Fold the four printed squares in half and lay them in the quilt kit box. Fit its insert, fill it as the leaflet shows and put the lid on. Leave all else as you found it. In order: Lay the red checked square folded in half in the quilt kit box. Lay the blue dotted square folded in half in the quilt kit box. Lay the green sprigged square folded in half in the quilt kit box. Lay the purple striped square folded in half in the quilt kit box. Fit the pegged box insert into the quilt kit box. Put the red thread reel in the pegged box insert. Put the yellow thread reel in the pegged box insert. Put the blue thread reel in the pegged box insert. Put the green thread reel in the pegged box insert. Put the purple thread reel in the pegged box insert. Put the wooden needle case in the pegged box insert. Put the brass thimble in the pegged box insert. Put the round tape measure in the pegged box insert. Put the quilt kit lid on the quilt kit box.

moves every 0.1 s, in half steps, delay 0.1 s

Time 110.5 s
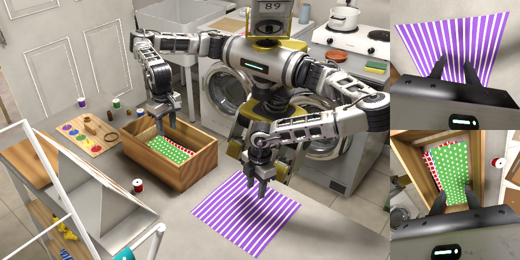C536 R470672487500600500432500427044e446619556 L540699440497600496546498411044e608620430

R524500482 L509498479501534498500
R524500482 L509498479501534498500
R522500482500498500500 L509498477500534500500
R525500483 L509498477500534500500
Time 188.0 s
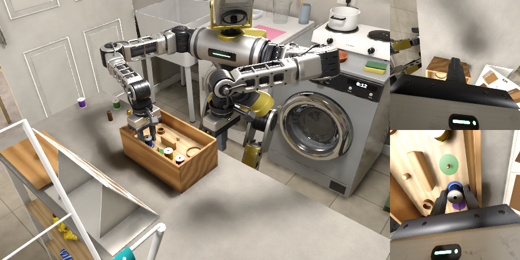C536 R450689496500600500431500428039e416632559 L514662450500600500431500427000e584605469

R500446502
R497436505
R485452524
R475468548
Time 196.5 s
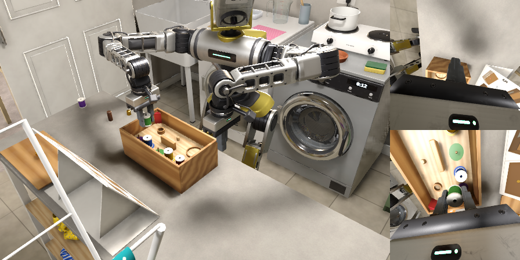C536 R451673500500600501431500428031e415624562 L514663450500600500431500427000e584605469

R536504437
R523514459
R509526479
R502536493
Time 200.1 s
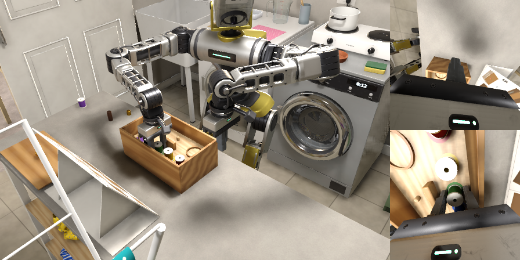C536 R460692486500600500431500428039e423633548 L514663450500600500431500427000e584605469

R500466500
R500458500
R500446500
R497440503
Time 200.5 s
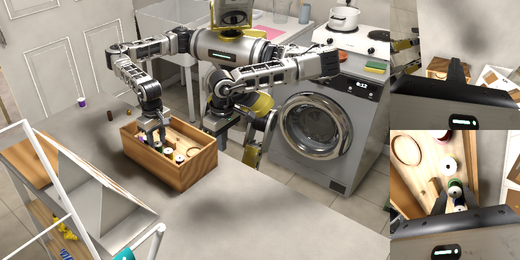C536 R460684486500600500431500428039e423630548 L514663450500600500431500427000e584605469

R480452519
R463468540e470482545
R446484557e460486564
R439496567
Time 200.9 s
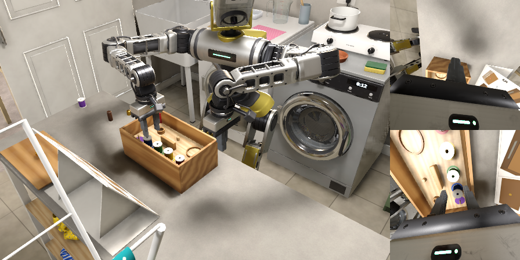C536 R454674492500600500431500428039e420625553 L514663450500600500431500427000e584605469

R437500569
R437500569
R435502570
R435502570
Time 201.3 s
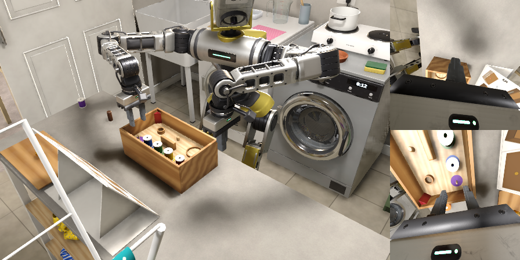C536 R440674508500600500431500428039e411626571 L514663450500600500431500427000e584605469

R437500569
R437500569e489500587
R435500570
R435500568
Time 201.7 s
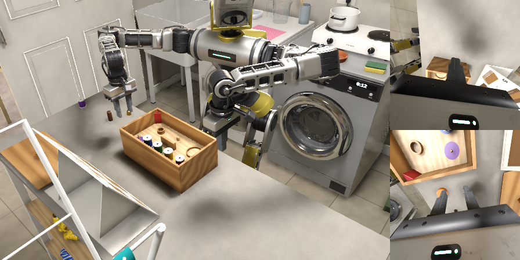C536 R425674523500600500431500428039e407627590 L514662450500600500431500427000e584605469

R437500568
R437500569
R435500570
R435500570
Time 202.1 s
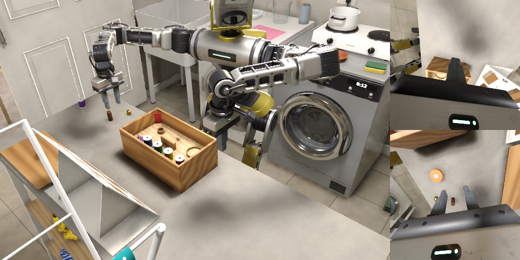C536 R411674539500600500431500428039e407630608 L514663450500600500431500427000e584605469

R435500570
R437500569
R435500568
R435500568
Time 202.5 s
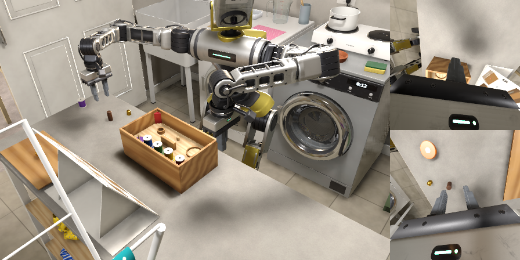C536 R396674554500600500431500428039e411632622 L514663450500600500431500427000e584605469

R437500569
R437500569
R435500570
R435500570
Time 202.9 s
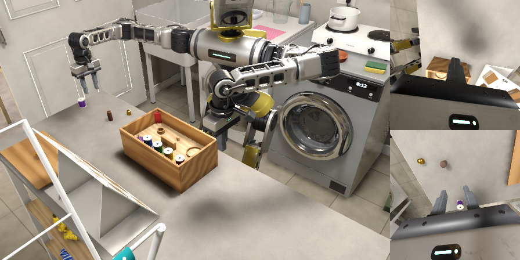C536 R382674569500600500431500428039e415633631 L514663450500600500431500427000e584605469

R437500569
R437500568
R437500568
R440504565
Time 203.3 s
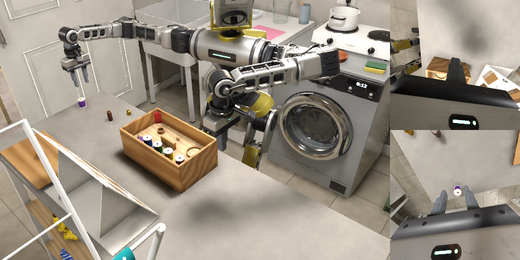C536 R367674585500600500431500428039e417634635 L514663450500600500431500427000e584605469

R456520548
R472536528
R486554512
R497564503
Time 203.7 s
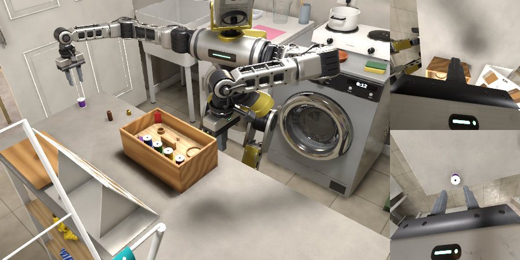C536 R359680594500600500431500428039e417634635 L514663450500600500431500427000e584605469

R502566500
R502562500
R500550500
R500534500
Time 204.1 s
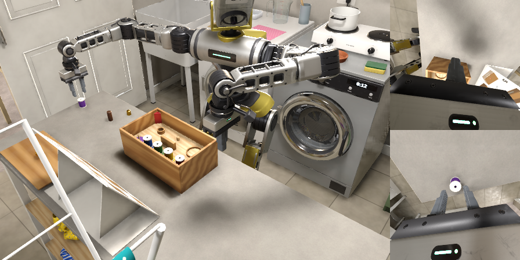C536 R359694594500600500431500428039e418634635 L514663450500600500431500427000e584605469

R500516500
hold
hold
R500510500
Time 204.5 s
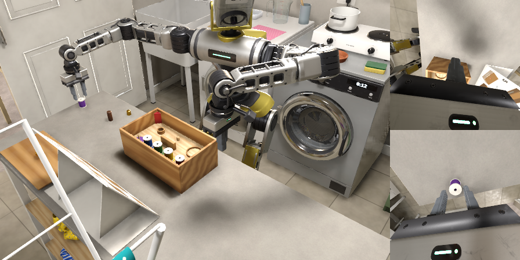C536 R359698594500600500431500428039e418634635 L514663450500600500431500427000e584605469

R500520500
R500526500
R498528500
R498530500
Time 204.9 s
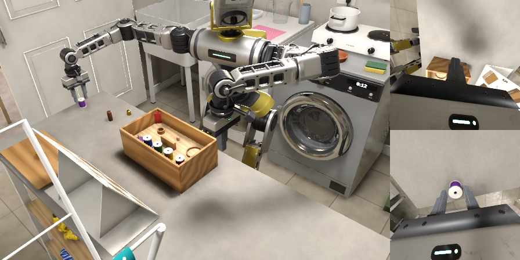C536 R359702594500600500431500428039e417635635 L514663450500600500431500427000e584605469

R500530500
R500526500
R500520500
R500510500
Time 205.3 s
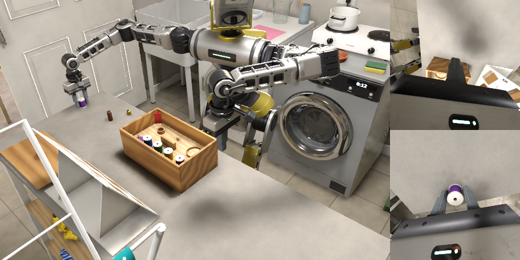C536 R358708594500600500431500428039e417635633 L514663450500600500431500427000e584605469

hold
R500500500
hold
R500500500500500500494
hold
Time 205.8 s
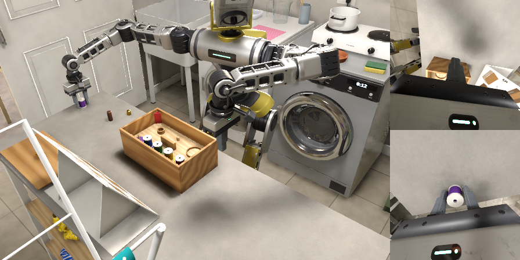C536 R358709594500600500431500428036e416635633 L514663450500600500431500427000e584605469

R500500500500500500494
hold
R500500500500500500494
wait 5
R500486500
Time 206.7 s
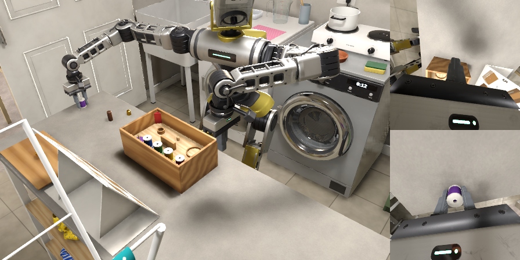C536 R358709594500600500431500428029e416635633 L514663450500600500431500427000e584605469

R500470500
R500454500
R500440500
R500428500
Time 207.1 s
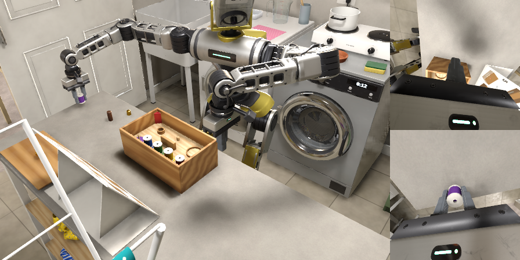C536 R358701594500600500431500428029e417635634 L514663450500600500431500427000e584605469

R500418500
R500414500
R502418500
R511430487
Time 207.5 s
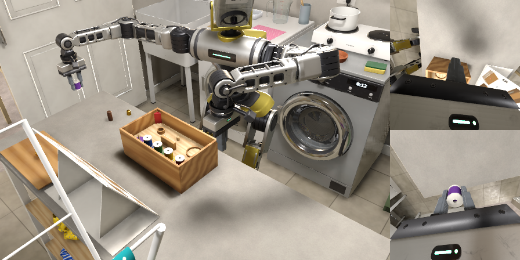C536 R358683594500600500431499428029e418634635 L514663450500600500431500427000e584605469

R522448474
R542472452
R556492436
R563500431
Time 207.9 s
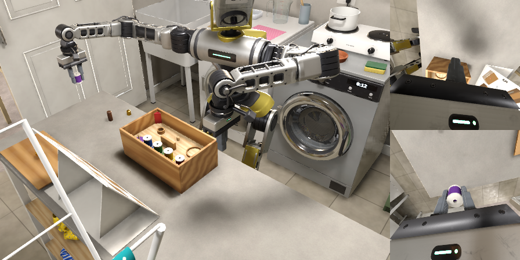C536 R365673586499600500431500428029e417633635 L514663450500600500431500427000e584605469

R564500428
R564500428
R565500430
R563500431
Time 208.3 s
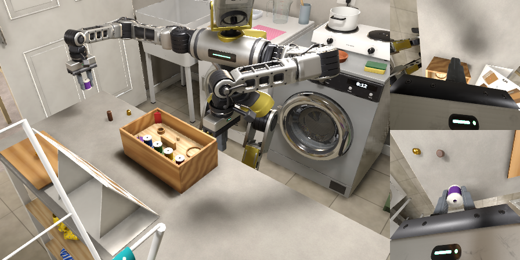C536 R380673571499600500431500428029e416633632 L514663450500600500431500427000e584605469

R562500429
R564502428
R565502430e481494457 Le500500500
R563500431
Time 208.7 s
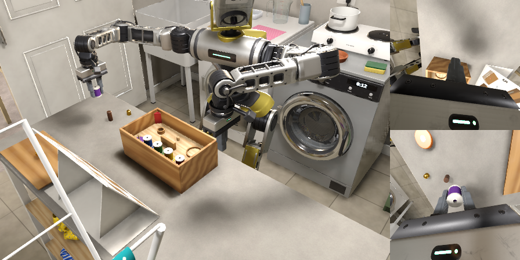C536 R394674555500600500431500428029e412634625 L514663450500600500431500427000e584605469

R562498429
R563500431
R563500431
R562500429
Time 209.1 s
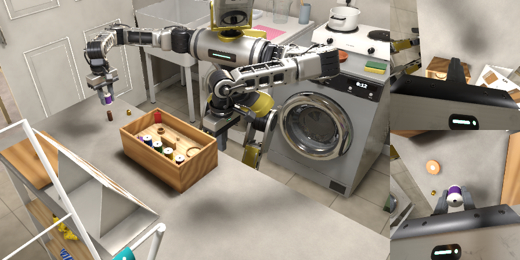C536 R408673540500600500431500428029e408632612 L514663450500600500431500427000e584605469

R562500429
R563500431
R563500431e501492421
R562500429e506488418
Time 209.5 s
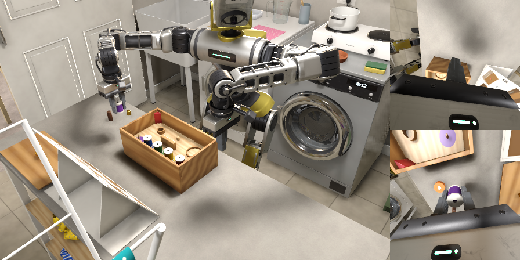C536 R423673524500600500431500428029e406632595 L514663450500600500431500427000e584605469

R563500431
R558500436
R550504446
R532514463
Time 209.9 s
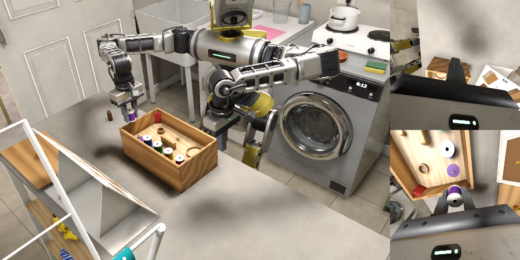C536 R436674509500600501431500428029e409631577 L514663450500600500431500427000e584605469

R516524482
R507534494
R502540500
R500538500
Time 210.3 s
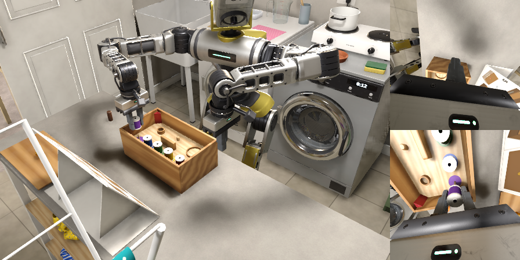C536 R440680505500600500431500428029e410633571 L514663450500600500431500427000e584605469

R500530500
R500516500
hold
hold
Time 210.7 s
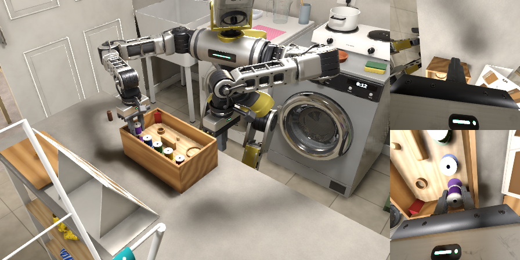C536 R440685505500600500431500428029e410636571 L514663450500600500431500427000e584605469

hold
R498506500
R498512499
R500512498
R502510500
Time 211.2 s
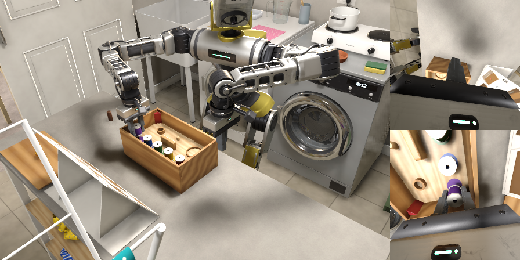C536 R439687505500600500431500428029e410636571 L514663450500600500431500427000e584605469

R500510500
R500508500
R500506500
hold
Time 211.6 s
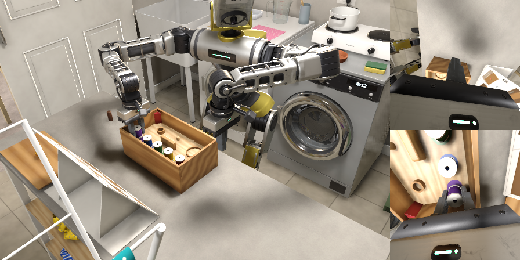C536 R439689505500600500431500428029e410637571 L514663450500600500431500427000e584605469

hold
hold
R500506500
R500512500
R500516500
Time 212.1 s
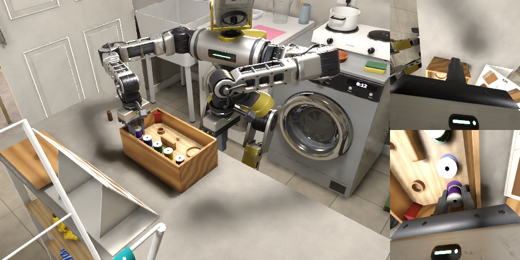C536 R439690505500600500431500428029e410638571 L514663450500600500431500427000e584605469

R500514500
R500514500
R500514500
hold
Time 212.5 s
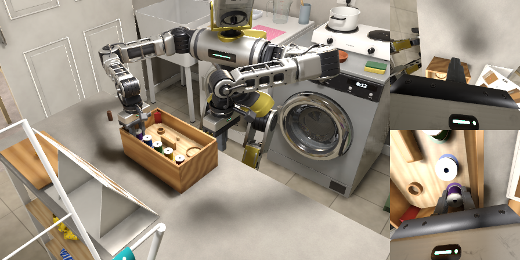C536 R439693505500600500431500428029e410639571 L514663450500600500431500427000e584605469

hold
hold
R500502500
R500500500e499492502
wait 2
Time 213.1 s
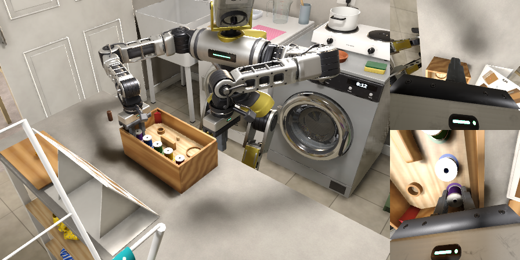C536 R439693505500600500431500428029e410639571 L514663450500600500431500427000e584605469

hold
R500498500500500500510
R500494500
R500484500
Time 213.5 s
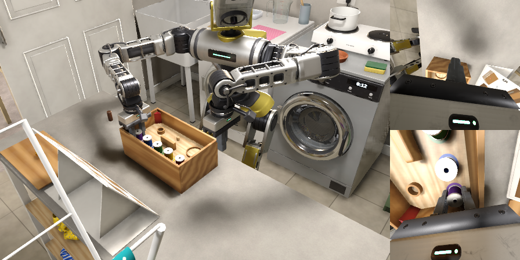C536 R439693505500600500431500428040e410638571 L514663450500600500431500427000e584605469

R500474500
R500464500
R500456500
R500442500
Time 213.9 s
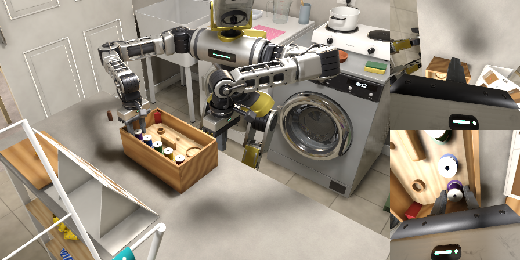C536 R439688505500600500431500428039e410636571 L514663450500600500431500427000e584605469

R495436505
R479452530
R460476555
R448492573
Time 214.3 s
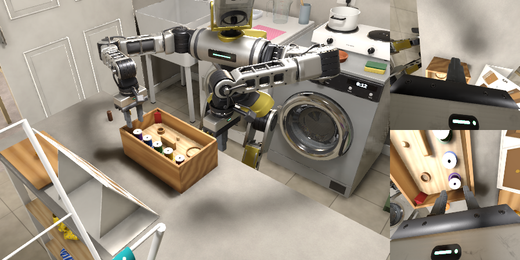C536 R438675508500600500431500428039e409632574 L514663450500600500431500427000e584605469

R443500578
R442500581e493496595
R444500580
R444500580
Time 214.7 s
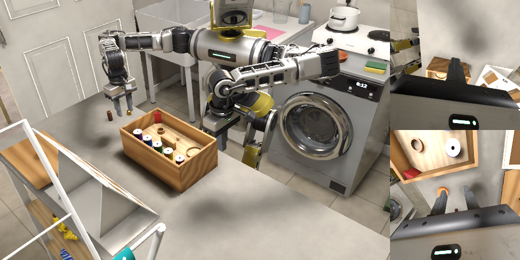C536 R425674525500600500431500428039e406632594 L514663450500600500431500427000e584605469

R444500580
R444500580
R442500581
R442500581
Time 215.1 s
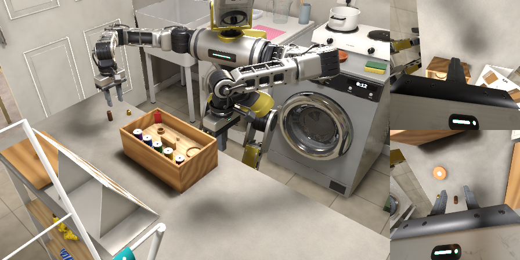C536 R413674543500600500431500428039e408633614 L514663450500600500431500427000e584605469

R445502578
R453510568
R462520553
R478542528
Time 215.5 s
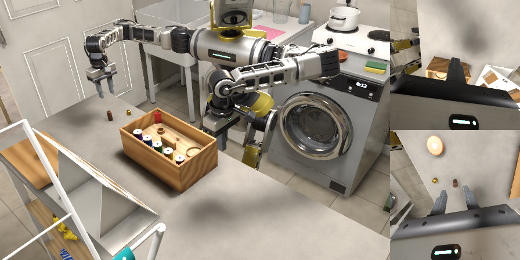C536 R401675560500600500431500428039e414633629 L514663450500600500431500427000e584605469

R492562508
R500570500
R502566500
R500550500
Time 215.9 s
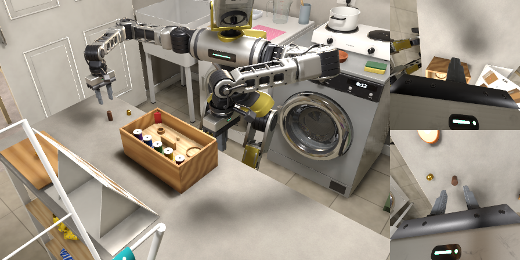C536 R398687563500600500431500428039e416634633 L514663450500600500431500427000e584605469

R500534500
R500518500
hold
hold
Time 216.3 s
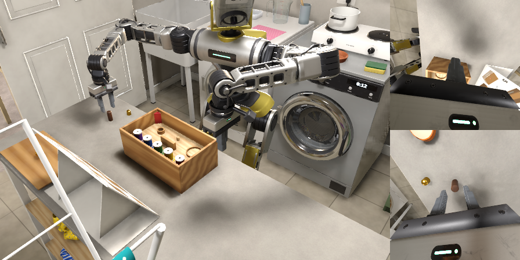C536 R398696563500600500431500428039e416634633 L514663450500600500431500427000e584605469

hold
R500512500
R500524500
R500532500
R502534500
